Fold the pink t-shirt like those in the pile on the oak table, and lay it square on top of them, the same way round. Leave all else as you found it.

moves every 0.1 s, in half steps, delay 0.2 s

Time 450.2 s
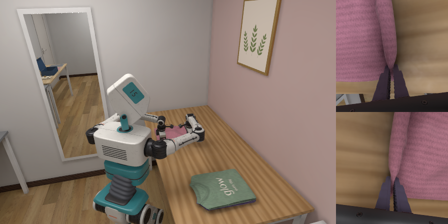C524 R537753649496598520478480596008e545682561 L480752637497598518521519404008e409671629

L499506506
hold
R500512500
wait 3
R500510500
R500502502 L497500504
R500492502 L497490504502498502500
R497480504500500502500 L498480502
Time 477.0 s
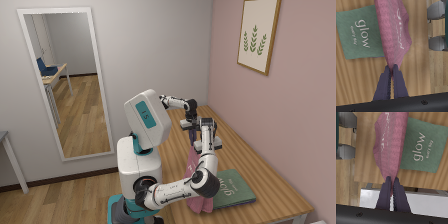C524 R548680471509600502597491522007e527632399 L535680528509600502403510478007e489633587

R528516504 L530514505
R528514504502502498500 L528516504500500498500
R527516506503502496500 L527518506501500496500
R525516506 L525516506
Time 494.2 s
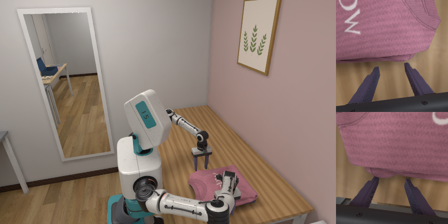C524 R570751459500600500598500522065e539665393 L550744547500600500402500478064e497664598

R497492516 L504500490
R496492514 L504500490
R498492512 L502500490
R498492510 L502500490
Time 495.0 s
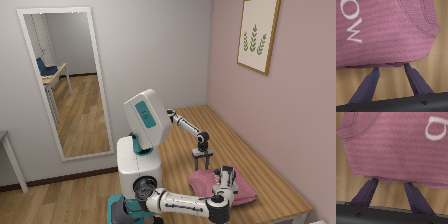C524 R569747464500600500597500522065e540663397 L551744543500600500402500478064e499664596

R499492506 L501500492
R499494506 L501500494
R499494506 L501500494
R499496506 L501500494
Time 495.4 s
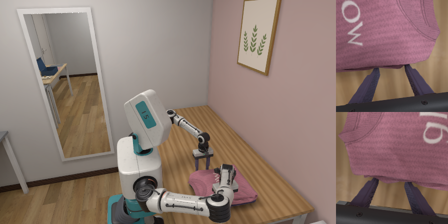C524 R568745466500600500597500522065e541663398 L551744542500600500402500478064e500664595

R499496506 L501500494
R499496506 L503500494
hold
R499498504 L501500496
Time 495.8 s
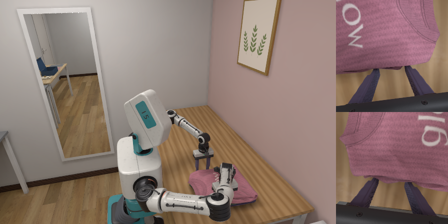C524 R568744467500600500597500522065e541662399 L551744540500600500402500478064e501664594

L501500494
hold
hold
hold
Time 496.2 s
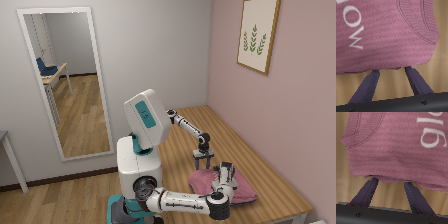C524 R568744468500600500597500522065e541662399 L552744539500600500402500478064e501664593

hold
hold
L500502502
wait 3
R501500492 L499500508
R503500484 L495500517
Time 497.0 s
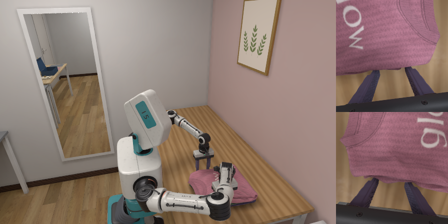C524 R568744467500600500597500522065e541662399 L552744540500600500402500478064e501664593

R503498478 L494498523
R504496476502502500500 L494498523
R505496479 L495496521e483492516
R505496481500500502500 L497494522
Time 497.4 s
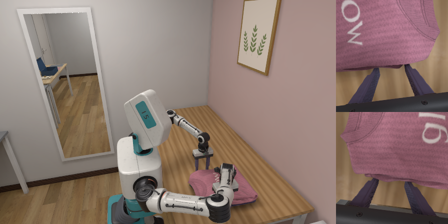C524 R569744464500600500598500522065e539663395 L551744543500600500402500478064e498664596

R503492482 L497490520
R503486484e492488489 L497484516
R502468486 L496466512
R502450488 L496450510
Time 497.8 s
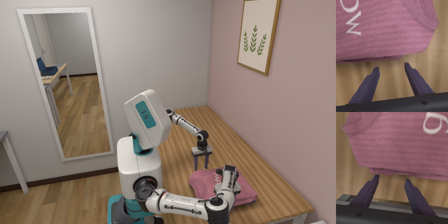C524 R569742460499600500598501522065e538662392 L550742548500600500402500478064e495663599

R502436490 L499438508
R503430494500500500507 L501430506500500500509
R502428498500500498500 L503428505500500498500e488466498
R504430503501500496514 L506430501501500496516e491466494
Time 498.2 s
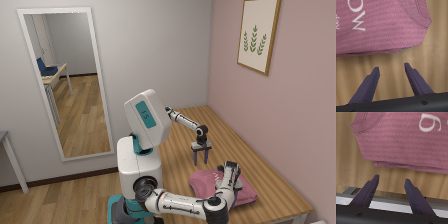C524 R570731457500600500598500522065e536657390 L549731550500600500402500478064e493658600

R505430507501500496500e491466509 L509430497501500496500e496468489
R507430509501500496507 L511430494501500496512
R508428511501500496500 L511428492501500496500
R508428513501500496506 L514428490503500496506
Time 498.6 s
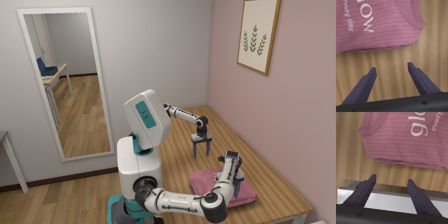C524 R571715458502600501598497522086e534651391 L551715550503600500402503478086e492651598

R509432518501500496500 L514432486503500496500
R509434518501500496504e498468526 L516434486501500496505
R509438518501500496500e498468528 L516436486501500496500
R509440518501500496504e498472528 L514442486501500496503
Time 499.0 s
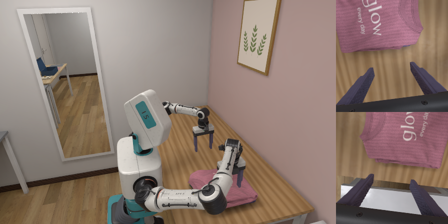C524 R573699462505600502597494522096e533644396 L554700547506600501403506478097e493645593

R507446517e498476528 L514448486
R506454515500500498500 L514454488500500498500
R504474511 L507472493
hold
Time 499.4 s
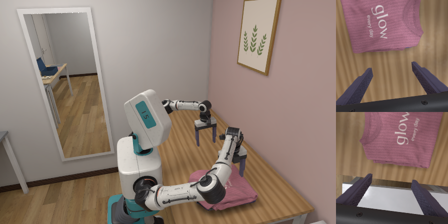C524 R575687465507600502597492522100e533639402 L557687544508600501403508478100e495640587

R500500500 L500500500
hold
hold
hold
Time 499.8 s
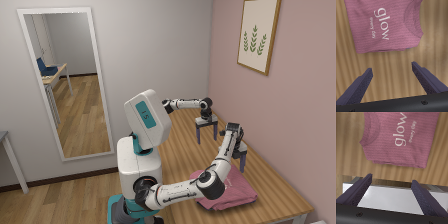C524 R575685466508600502597492522100e533639403 L557685544508600502403508478100e495639587

B497500500
B490500500
B479500500
B469500499
